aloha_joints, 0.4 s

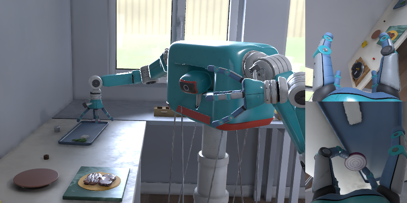R joints -13 67 10 83 68 -83 88, 269 -671 68, 0 -1 -100, -22 -98 0, 46, tips 0 -30 111, 92 0 112, 0 29 111, -90 0 114. L joints -9 33 53 140 -72 78 -121, 302 359 396, 70 -70 -15, -71 -69 -11, 126, tips 0 73 123, 73 0 123, 0 -73 123, -73 0 123. Torso joints 524. Base. Camera 875 1075 569, -47 -86 -21, -88 48 2
[-0.155, 0.570, 0.917, 2.438, -1.259, 1.354, -2.109, 1.00, 0.000, 0.073, 0.123, 0.073, 0.000, 0.123, 0.000, -0.073, 0.123, -0.073, 0.000, 0.123, -0.232, 1.165, 0.181, 1.445, 1.189, -1.457, 1.536, 0.36, 0.000, -0.030, 0.111, 0.092, 0.000, 0.112, 0.000, 0.029, 0.111, -0.090, 0.000, 0.114, 0.524, 0.000, 0.000, 0.000]

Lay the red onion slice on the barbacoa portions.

[-0.155, 0.571, 0.917, 2.438, -1.259, 1.354, -2.110, 1.00, 0.000, 0.073, 0.123, 0.073, 0.000, 0.123, 0.000, -0.073, 0.123, -0.073, 0.000, 0.123, -0.173, 1.128, 0.108, 1.739, 1.132, -1.560, 1.847, 0.34, 0.000, -0.029, 0.111, 0.092, 0.000, 0.112, 0.000, 0.028, 0.111, -0.094, 0.000, 0.111, 0.524, 0.000, 0.000, 0.000]
